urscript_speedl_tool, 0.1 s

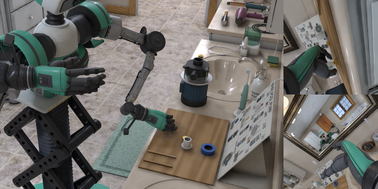R -127 492 963, 74 4 67, 67 -6 -74, 96, tips 15 -12 123, 21 106 124, 4 106 125, -13 107 122, -28 104 102. L 168 1043 1490, 69 44 58, -65 0 76, 24, tips 15 -20 124, 15 -73 125, 6 -44 74, -10 -40 66, -21 -39 59. Base. Camera 1077, 2 51 86, 100 -4 0

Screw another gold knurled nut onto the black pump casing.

speedl(in_tool([0.000, 0.000, 0.000, 0.00, 0.00, 0.00]), a=5) # right
rq_move(0) # right
set_thumb([0.000, 0.000, 0.000]) # right
set_index([0.000, 0.000, 0.000]) # right
set_middle([0.000, 0.000, 0.000]) # right
set_ring([0.000, 0.000, 0.000]) # right
set_little([0.000, 0.000, 0.000]) # right
speedl(in_tool([0.032, -0.003, 0.019, 0.00, 0.00, 0.00]), a=5) # left
rq_move(192) # left
set_thumb([0.000, 0.000, 0.000]) # left
set_index([0.000, 0.000, 0.000]) # left
set_middle([0.000, 0.000, 0.000]) # left
set_ring([0.000, 0.000, 0.000]) # left
set_little([0.000, 0.000, 0.000]) # left
set_base([0.000, 0.000, 0.00])
